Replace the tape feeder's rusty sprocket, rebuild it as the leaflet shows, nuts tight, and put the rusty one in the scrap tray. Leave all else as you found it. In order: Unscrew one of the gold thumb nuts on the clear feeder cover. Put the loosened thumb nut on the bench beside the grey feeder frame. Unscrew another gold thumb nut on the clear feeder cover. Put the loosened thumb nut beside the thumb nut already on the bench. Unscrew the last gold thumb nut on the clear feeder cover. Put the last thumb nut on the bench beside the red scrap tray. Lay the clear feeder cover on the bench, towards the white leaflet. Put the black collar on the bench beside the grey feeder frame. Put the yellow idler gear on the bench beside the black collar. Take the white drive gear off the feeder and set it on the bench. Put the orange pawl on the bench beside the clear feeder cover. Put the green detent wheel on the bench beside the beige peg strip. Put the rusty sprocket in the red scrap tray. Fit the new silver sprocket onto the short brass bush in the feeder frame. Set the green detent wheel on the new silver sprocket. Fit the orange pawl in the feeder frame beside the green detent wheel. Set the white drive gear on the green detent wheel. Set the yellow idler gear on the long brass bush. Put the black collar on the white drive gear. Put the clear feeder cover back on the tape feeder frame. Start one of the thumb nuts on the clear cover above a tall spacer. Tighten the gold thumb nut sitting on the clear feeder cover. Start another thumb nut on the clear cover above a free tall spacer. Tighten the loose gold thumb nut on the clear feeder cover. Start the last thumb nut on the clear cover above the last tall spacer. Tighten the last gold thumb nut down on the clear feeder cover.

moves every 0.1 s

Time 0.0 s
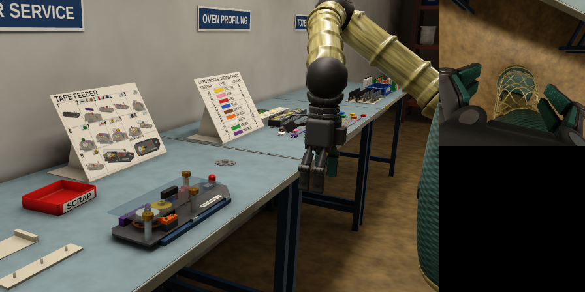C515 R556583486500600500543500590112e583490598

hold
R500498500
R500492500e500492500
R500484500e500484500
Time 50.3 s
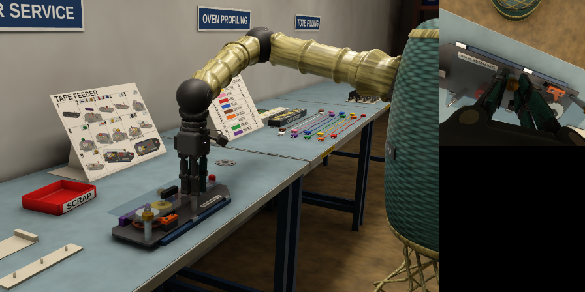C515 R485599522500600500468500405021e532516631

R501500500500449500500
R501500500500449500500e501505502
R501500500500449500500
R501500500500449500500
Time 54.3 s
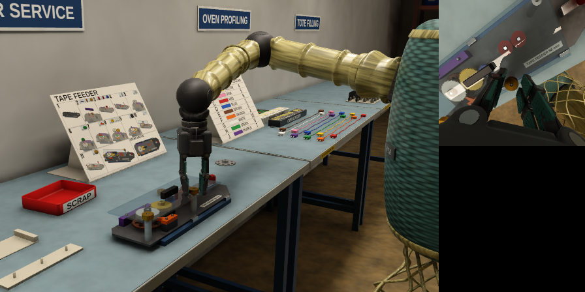C515 R485599522500600500599500511031e532519631

R500500500500551500500
R500500499500551500500e500498500
R500499499500551500500
R500500500500551500500
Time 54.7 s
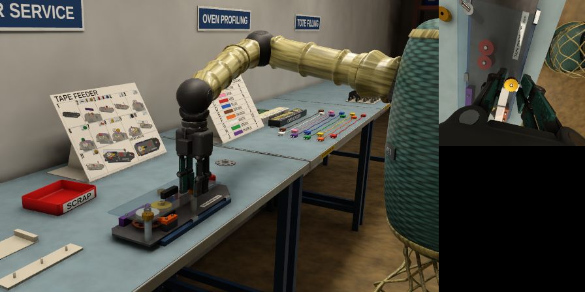C515 R485599522500600500578500438031e532518631

R500499500500550500500e500497499
R501500499500551500500
R500500500500551500500e499499498
R500500500501551500500
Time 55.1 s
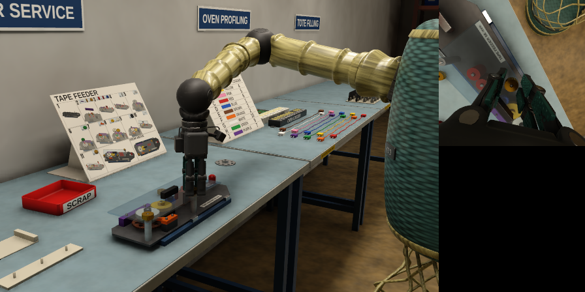C515 R485599522500600500512500401031e532517631

R500500500500551500500
R500500499500550500500e500498500
R500499499500551500500
R500499500500551500500
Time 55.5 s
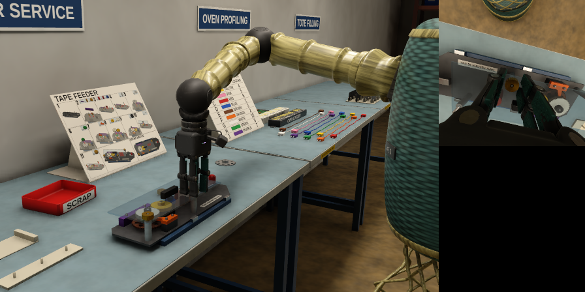C515 R485599522500600500439500421031e532515630

R500499500500551500500e500498499
R501500499500548500500
R501501500500543500500
R500500500500532500500
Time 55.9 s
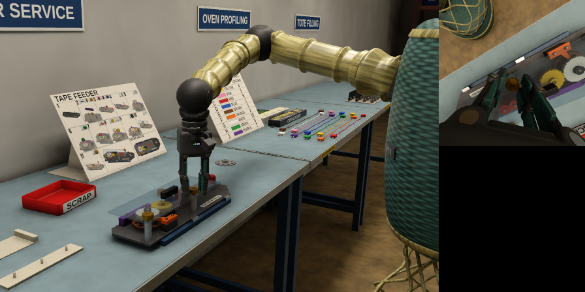C515 R485599522500600500402500481031e532513630

R500499499500516500500
hold
hold
R500500500500484500486e500504501
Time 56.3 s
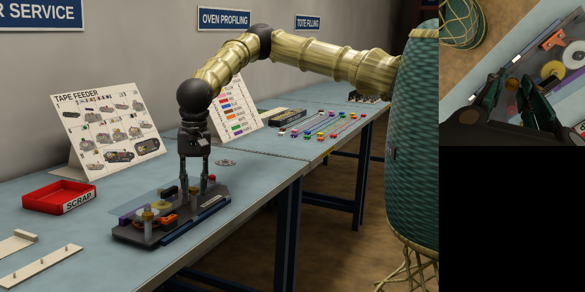C515 R485599522500600500400500495031e532513630

R500500500500467500500
R500500500500456500500e500505501
R501500500501451500500
R501500500500450500500e500503500
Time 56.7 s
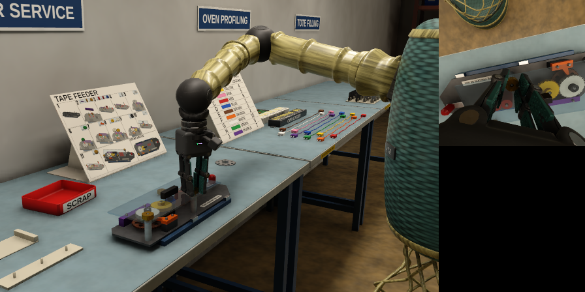C515 R485599522500600500421500438022e532514630

R501500500500449500492
R501500500500449500500e500505501
R501500500500449500500
R501500500500449500500e500505501
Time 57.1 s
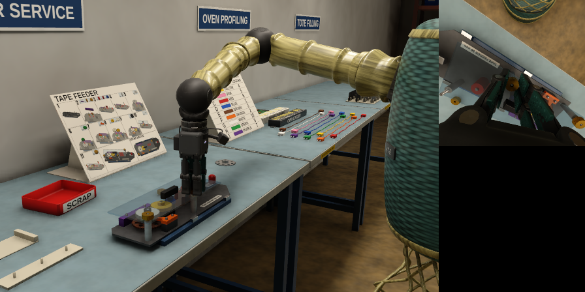C515 R485599522500600500487500401022e532516631

R501500500500449500504
R501500500500449500500e500503500
R501500500500449500500
R501500500500449500500e500505501
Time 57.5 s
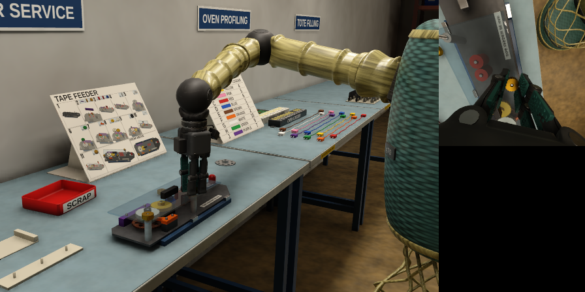C515 R485599522500600499560500420022e533517631

R501500500501449500500
R501500500501449500500e499504500
R501500500500449500500
R501500500500449500500
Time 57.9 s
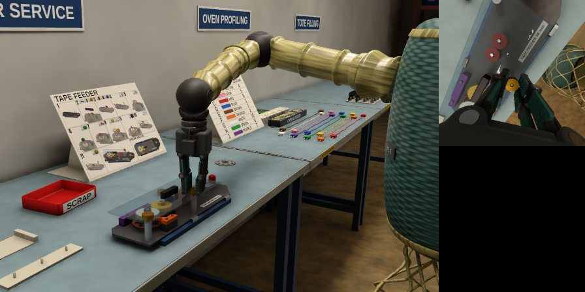C515 R484599522500600500599500485022e532519631

R501500500500449500500e500503500
R501500500500450500500
R501500500500449500500e501504502
R501500500500449500500
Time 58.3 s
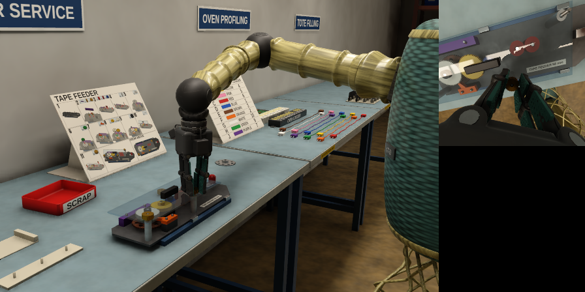C515 R484599522500600500581500559022e532520632

R501500500500449500500
R501500500500449500500e500504501
R501500500500449500500
R501499500500449500500
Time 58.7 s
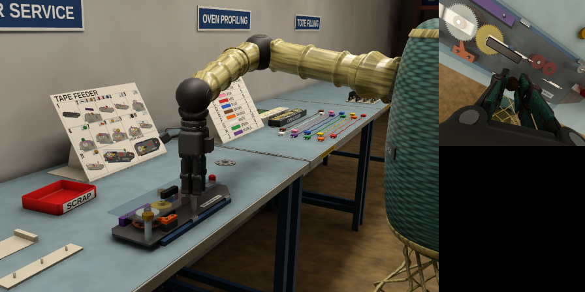C515 R484599522500600500516500599022e532521632

R501499500500450500500e500503500
R501499500500449500500
R501499500500453500500
R501500500500459500500e500502500
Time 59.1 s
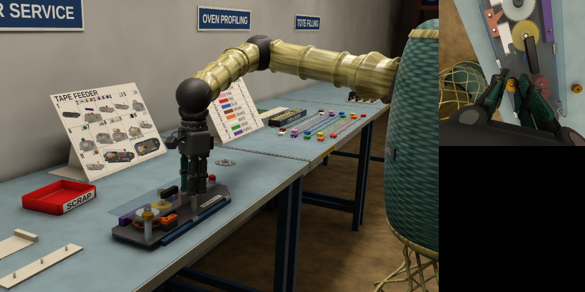C515 R484599522500600500445500583022e532522632

R501500500500472500500
hold
R501500500500498500500
hold
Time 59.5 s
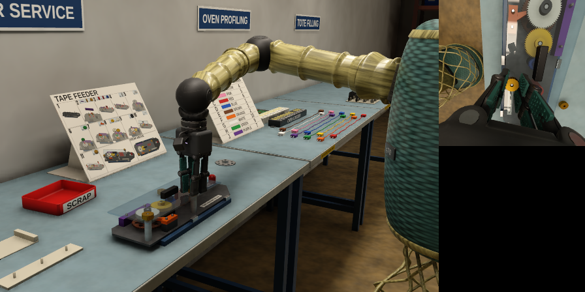C515 R484599522500600500426500567022e532522632

R501500500500501500515
R501500500500512500509
R501499500500528500500e500501500
R500499499500540500500
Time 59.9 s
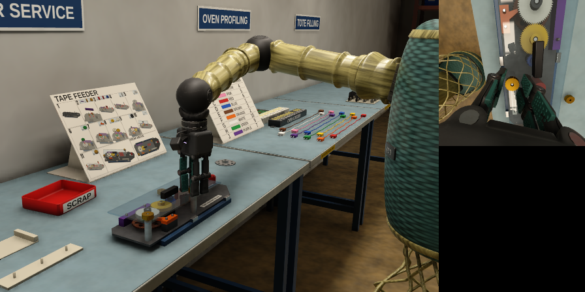C515 R485598522500600500440500580031e533522632

R500500499500547500500
R500500500500551500500e500498499
R500499500500551500500
R500500500500551500500
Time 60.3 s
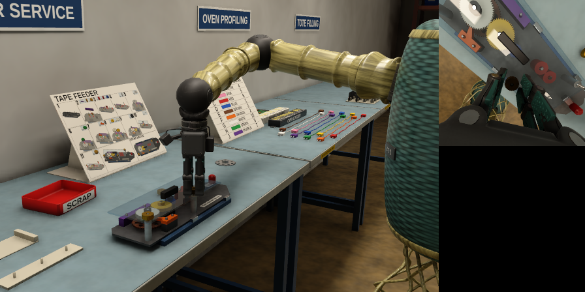C515 R485598522500600500511500599031e533521632

R500500499500551500500e499500499
R500500499500551500500
R500500500500551500500
R500499500500551500500
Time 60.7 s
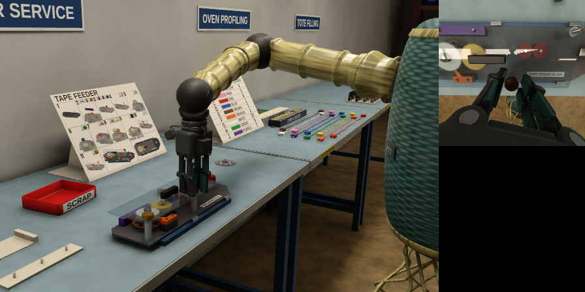C515 R485599522500600500577500563031e532520632

R501499499500551500500e501499501
R501500499500551500500
R500500500500551500500
R500499500500550500500e500498500
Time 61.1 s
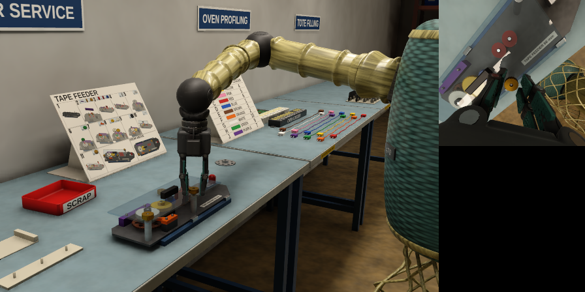C515 R485598522500600500600500491031e532519631

R500500499500550500500
R500500500500551500500
R500500500500551500500e500497499
R500499499500551500500
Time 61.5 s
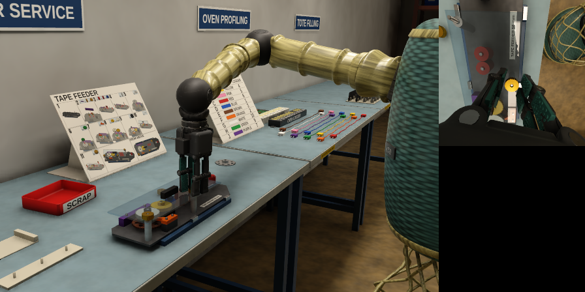C515 R485598522500600500565500424031e532517631

R500500499500551500500
R500500500500551500500e501498501
R501500500500550500500
R500500500500550500500
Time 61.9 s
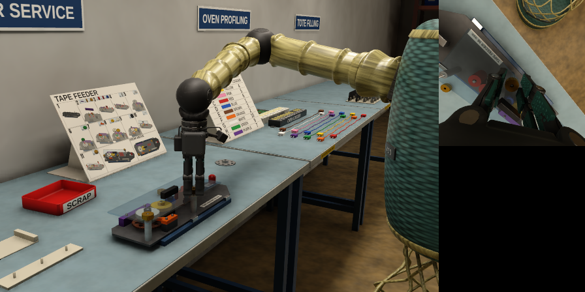C515 R485599522500600500493500400031e533516631

R500499499501551500500e499497499
R500499499501551500500
R500500500500551500500
R500500500500551500500e501497501
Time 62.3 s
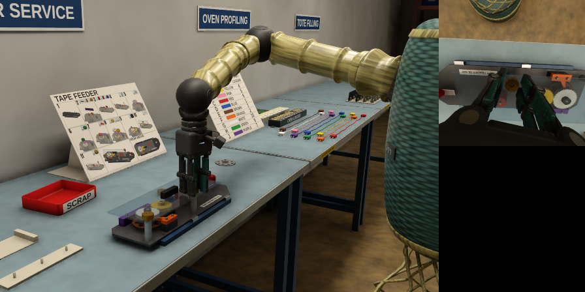C515 R485599522500600500425500434031e532514630

R501500500500548500500
R500500499500544500500
R500499499500533500500
R500499499500516500500
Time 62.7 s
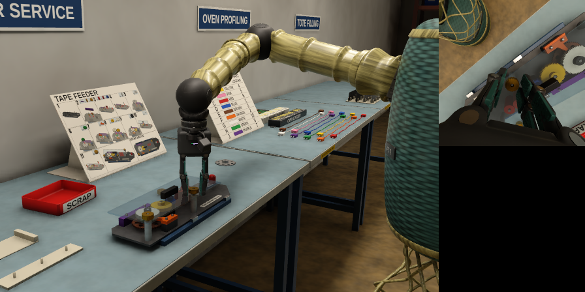C515 R485599522500600500400500492031e532513630

hold
R500500500
Re500504501
hold
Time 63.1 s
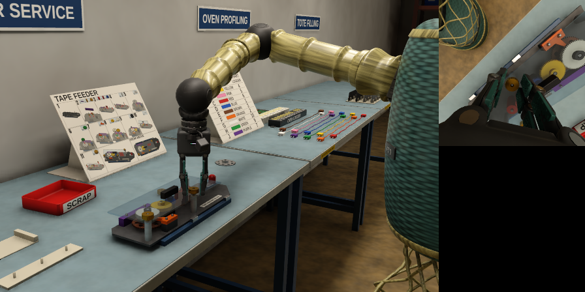C515 R485598522500600500400500495031e532513630

hold
R500500500500484500486
R501500500500466500500
R501500500500456500500e500505501
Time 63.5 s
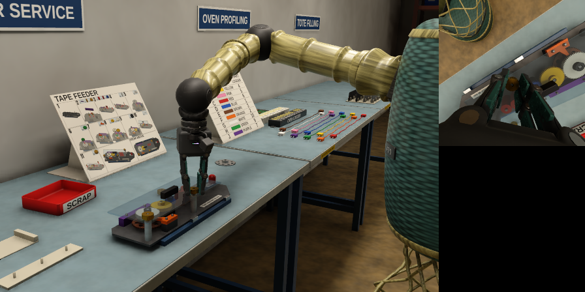C515 R484598522500600500404500471022e532513630

R501500499500452500500
R501500499500449500500
R501500499500449500492e500504501
R501500500500449500500
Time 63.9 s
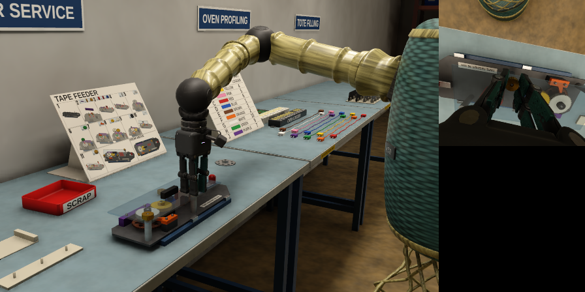C515 R484598522500600500450500413022e532515630

R501499500500449500500e500504500
R501499500500449500500
R501499500500448500500e500506501
R501499500500449500500
